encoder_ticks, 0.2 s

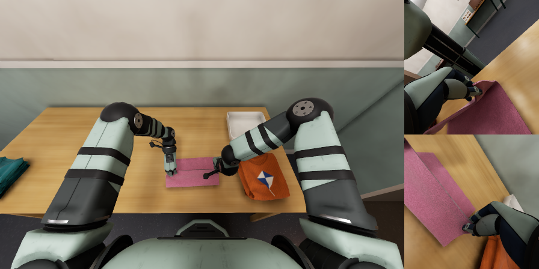R joints 107 11 43 121 44 33 2, 404 -71 89, -17 0 -99, 98 15 -17, 0, tips 13 35 105, 14 46 106, 1 41 106, -10 38 102. L joints 105 -2 2 79 -21 -71 -149, 390 157 89, -18 0 -98, 97 17 -17, 0, tips 17 -35 106, 16 -46 106, 6 -41 106, -10 -38 102. Torso joints 813. Base. Head 0 52. Camera 131 0 739, 61 0 -79, 0 -100 0
3267,2178,2541,3423,2549,2419,2071,0,13,35,105,14,46,106,1,41,106,-10,38,102,3242,2026,2076,2947,1814,1241,348,0,17,-35,106,16,-46,106,6,-41,106,-10,-38,102,813,0,0,2048,2048,2640

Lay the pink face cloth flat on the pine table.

3248,2180,2530,3385,2522,2414,2033,0,15,59,94,17,31,100,4,33,102,-10,38,102,3207,2030,2081,2892,1817,1220,351,0,16,-63,93,16,-29,100,4,-33,102,-10,-38,102,813,0,0,2048,2048,2640
